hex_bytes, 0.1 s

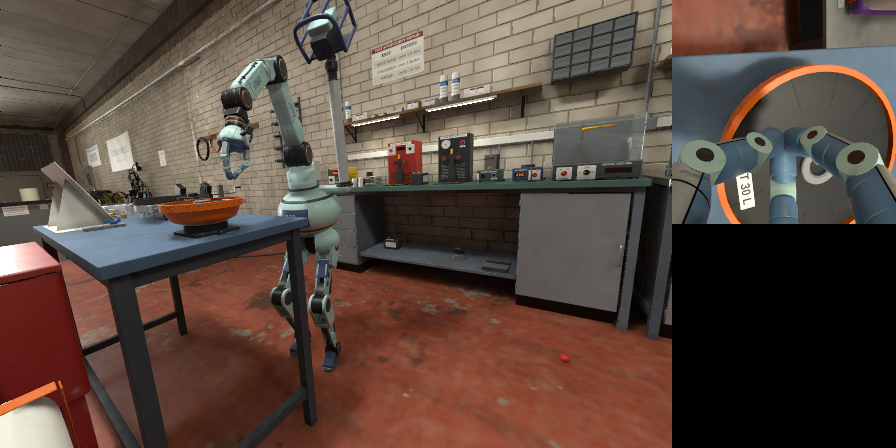R -317 -22 834, -6 93 -37, -93 -19 -31, 0, tips 0 -8 147, 6 3 147, -7 3 147. Base. Camera 1008, -1 18 98, 100 7 0

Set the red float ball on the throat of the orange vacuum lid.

800800800800800800FFF8008008008008008008008008007C08D5854
